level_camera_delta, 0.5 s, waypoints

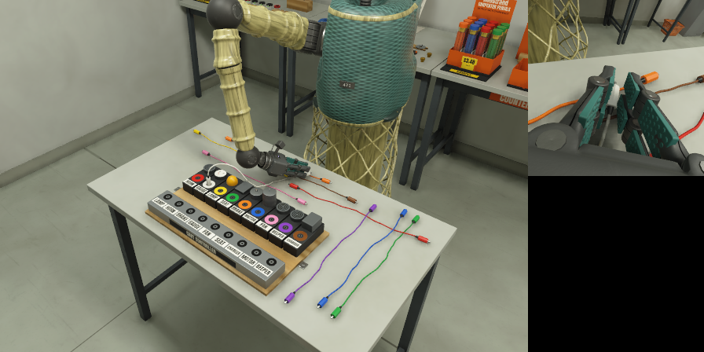R 136 999 1362, 87 43 23, 26 0 -97, 15. Base. Camera 1034, -1 60 80, 100 1 0

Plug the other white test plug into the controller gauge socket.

R499461500500500500485 B500500500
